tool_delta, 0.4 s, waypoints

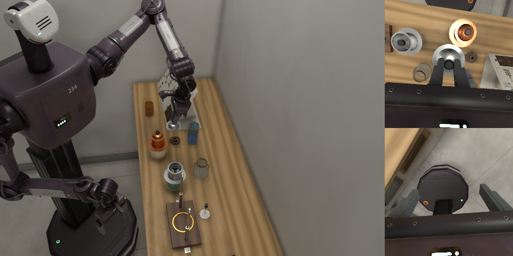R -239 1110 554, 0 100 0, -55 0 -84, 110. L -22 926 937, -21 98 -4, -23 -1 97, 17. Base. Camera 1211, 5 72 69, 100 -6 0

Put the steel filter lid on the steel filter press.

R500500500500500500500 L501375565512499449495 B500500500
